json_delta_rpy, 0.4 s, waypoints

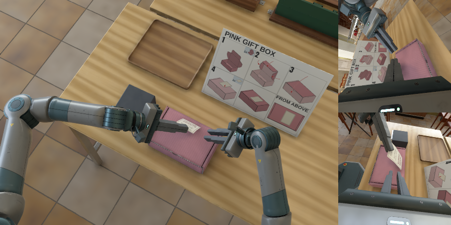R 686 -144 145, 3 67 -74, 100 -4 0, 16. L 658 -53 177, 44 -73 -53, -74 3 -67, 0. Base. Camera 200 -267 1486, 34 20 -92, 45 -89 -3

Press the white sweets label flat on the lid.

{"right": {"position": {"x": 3.9, "y": 37.2, "z": -14.9}}, "left": {"position": {"x": -27.4, "y": 0.6, "z": -39.7}}, "base": {"forward": -0.1, "left": 0.0, "turn_left": 0.0}}
